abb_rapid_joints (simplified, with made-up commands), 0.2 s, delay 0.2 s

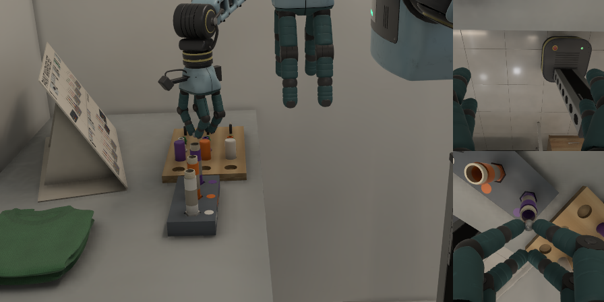R joints 86 40 -101 104 -96 78 -64, 447 -134 148, 0 0 -100, 64 -77 0, 8, tips 19 -11 131, 19 12 131, -19 6 130, -19 -7 131. L joints 114 97 -83 132 -70 115 -51, 292 361 377, 0 0 -100, 0 -100 0, 112, tips 19 66 131, 19 -66 131, -19 -66 131, -19 66 131. Torso joints 791. Base. Camera 362 1048 560, 3 -93 -37, -100 -2 -4
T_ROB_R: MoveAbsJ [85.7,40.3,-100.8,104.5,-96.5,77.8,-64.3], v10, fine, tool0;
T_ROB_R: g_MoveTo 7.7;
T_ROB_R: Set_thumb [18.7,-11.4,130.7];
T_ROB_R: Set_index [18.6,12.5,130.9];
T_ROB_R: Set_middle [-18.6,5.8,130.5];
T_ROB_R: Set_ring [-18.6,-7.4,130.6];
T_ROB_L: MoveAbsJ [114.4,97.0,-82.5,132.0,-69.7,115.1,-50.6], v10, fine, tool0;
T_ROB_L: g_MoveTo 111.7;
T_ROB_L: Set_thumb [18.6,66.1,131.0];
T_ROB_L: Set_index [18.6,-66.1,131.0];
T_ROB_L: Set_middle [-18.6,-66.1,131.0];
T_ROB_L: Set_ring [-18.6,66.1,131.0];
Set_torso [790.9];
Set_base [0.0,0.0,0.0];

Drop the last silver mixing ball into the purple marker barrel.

T_ROB_R: MoveAbsJ [84.6,39.2,-101.4,103.1,-97.5,76.7,-64.3], v30, fine, tool0;
T_ROB_R: g_MoveTo 0.0;
T_ROB_R: Set_thumb [18.7,-9.0,130.0];
T_ROB_R: Set_index [18.6,9.1,129.9];
T_ROB_R: Set_middle [-18.6,2.7,129.1];
T_ROB_R: Set_ring [-18.6,-4.6,129.0];
